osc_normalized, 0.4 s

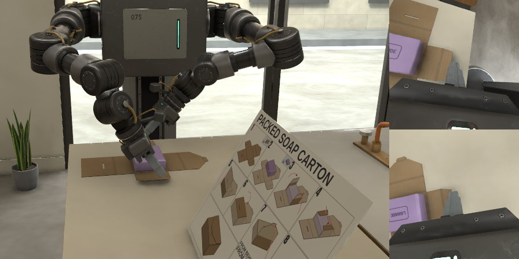R 648 -47 38, -2 55 -84, 100 3 0, 0. L 353 -59 38, 2 -67 -74, -100 -4 0, 0. Base. Camera 1811 -188 550, -93 18 -32, 19 98 2

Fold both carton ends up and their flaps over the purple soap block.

[0.023, 0.001, -0.115, 0.000, 0.000, 0.000, 1.00, -0.024, 0.001, -0.116, 0.000, 0.000, 0.000, 0.99, 0.000, 0.000, 0.000]
